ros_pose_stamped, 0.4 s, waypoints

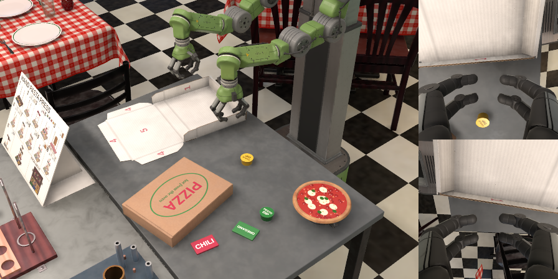R 545 -181 68, -1 0 -100, 100 6 -1, 34, tips 18 -25 131, 18 25 131, -18 25 131, -18 -25 130. L 588 188 77, 0 0 -100, -97 23 0, 34, tips 18 25 131, 18 -25 130, -18 -25 130, -18 24 130. Base. Camera 1530 1422 1241, -44 -64 -63, -81 58 -3
right_pose: {position: {x: 0.5448, y: -0.1807, z: 0.0679}, orientation: {x: -0.684, y: -0.730, z: 0.001, w: 0.004}}
right_gripper: {position: 0.0342}
right_thumb: {thumb_x: 0.0181, thumb_y: -0.0251, thumb_z: 0.1305}
right_index: {index_x: 0.0184, index_y: 0.0251, index_z: 0.1308}
right_middle: {middle_x: -0.0184, middle_y: 0.0253, middle_z: 0.1311}
right_ring: {ring_x: -0.0184, ring_y: -0.0251, ring_z: 0.1305}
left_pose: {position: {x: 0.5884, y: 0.1876, z: 0.0769}, orientation: {x: 0.622, y: -0.783, z: -0.002, w: 0.001}}
left_gripper: {position: 0.0340}
left_thumb: {thumb_x: 0.0183, thumb_y: 0.0254, thumb_z: 0.1308}
left_index: {index_x: 0.0184, index_y: -0.0246, index_z: 0.1305}
left_middle: {middle_x: -0.0184, middle_y: -0.0247, middle_z: 0.1304}
left_ring: {ring_x: -0.0184, ring_y: 0.0245, ring_z: 0.1304}
base: {forward: 0.0000, left: 0.0000, turn_left: 0.000}

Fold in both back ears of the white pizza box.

right_pose: {position: {x: 0.5470, y: -0.1841, z: 0.0680}, orientation: {x: -0.717, y: -0.697, z: 0.000, w: 0.000}}
right_gripper: {position: 0.0346}
right_thumb: {thumb_x: 0.0181, thumb_y: -0.0258, thumb_z: 0.1307}
right_index: {index_x: 0.0184, index_y: 0.0254, index_z: 0.1309}
right_middle: {middle_x: -0.0184, middle_y: 0.0254, middle_z: 0.1310}
right_ring: {ring_x: -0.0184, ring_y: -0.0254, ring_z: 0.1300}
left_pose: {position: {x: 0.5905, y: 0.1897, z: 0.0776}, orientation: {x: 0.632, y: -0.775, z: 0.001, w: 0.000}}
left_gripper: {position: 0.0341}
left_thumb: {thumb_x: 0.0183, thumb_y: 0.0253, thumb_z: 0.1308}
left_index: {index_x: 0.0184, index_y: -0.0243, index_z: 0.1306}
left_middle: {middle_x: -0.0184, middle_y: -0.0245, middle_z: 0.1302}
left_ring: {ring_x: -0.0184, ring_y: 0.0242, ring_z: 0.1306}
base: {forward: -0.0001, left: 0.0004, turn_left: 0.000}
